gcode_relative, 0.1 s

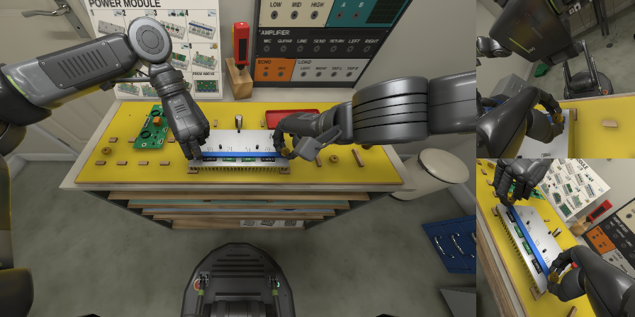R 415 -120 77, 0 0 -100, 87 49 0, 17, tips 14 31 124, 24 61 125, 6 64 126, -10 43 56, -22 42 51. L 418 121 77, 0 -1 -100, 87 49 0, 16, tips 15 -32 124, 24 -62 125, 6 -64 125, -10 -42 56, -22 -42 51. Base. Head 0 45. Camera 180 1 410, 54 0 -84, 0 -100 0

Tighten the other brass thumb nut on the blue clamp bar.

T1 G91 G1 X0.5 Y0.6 Z0.1 A0.0 B0.0 C-10.1 S2.1
T1 M100 (thumb) 0.1 1.0 -0.5
T1 M100 (index) 0.0 -1.1 -0.1
T2 G91 G1 X-0.3 Y-0.1 Z-0.3 A-0.2 B0.0 C-10.1 S1.4
